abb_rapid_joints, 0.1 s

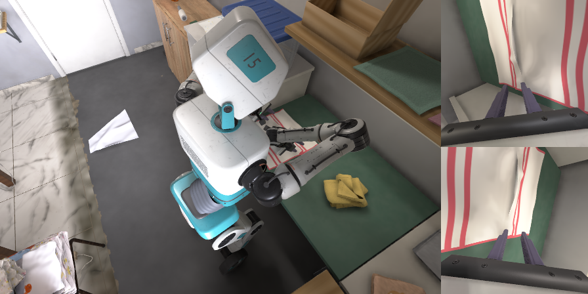R joints 107 10 -126 128 48 -82 46, 441 -74 485, 68 -8 -73, 73 -9 68, 36. L joints 89 43 -112 133 30 -83 7, 472 164 485, 69 5 -73, -73 10 -68, 36. Torso joints 287. Base. Camera -238 -435 1452, 32 49 -81, 81 -58 -4
T_ROB_R: MoveAbsJ [107.3,10.5,-125.6,128.1,47.9,-82.0,45.7], vmax, fine, tool0;
T_ROB_R: g_MoveTo 36.3;
T_ROB_L: MoveAbsJ [89.0,42.9,-111.8,133.2,30.2,-83.3,7.1], vmax, fine, tool0;
T_ROB_L: g_MoveTo 36.2;
Set_torso [287.1];
Set_base [0.0,0.0,0.0];

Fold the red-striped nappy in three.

T_ROB_R: MoveAbsJ [109.2,11.9,-121.7,130.3,55.0,-81.2,43.2], vmax, fine, tool0;
T_ROB_L: MoveAbsJ [92.7,44.2,-110.7,136.1,38.9,-83.8,5.7], vmax, fine, tool0;
